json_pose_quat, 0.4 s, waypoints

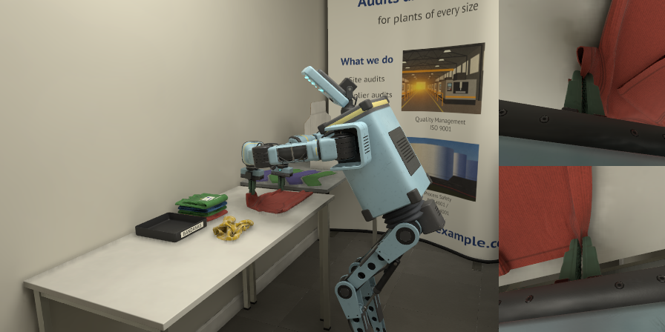R 555 -174 25, 8 1 -100, 100 1 8, 5. L 599 72 60, 6 0 -100, -100 0 -6, 4. Base. Camera -474 1923 616, 50 -85 -19, -87 -50 -4
{"right": {"position": [0.555, -0.174, 0.025], "rotation": [0.025, 0.703, 0.710, 0.030], "gripper": 0.005}, "left": {"position": [0.599, 0.072, 0.060], "rotation": [0.024, -0.705, 0.708, -0.022], "gripper": 0.004}, "base": [0.000, 0.000, 0.000]}

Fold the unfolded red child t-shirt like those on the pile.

{"right": {"position": [0.546, -0.174, 0.032], "rotation": [0.043, 0.703, 0.709, 0.049], "gripper": 0.006}, "left": {"position": [0.563, 0.072, 0.082], "rotation": [0.044, -0.704, 0.708, -0.043], "gripper": 0.005}}
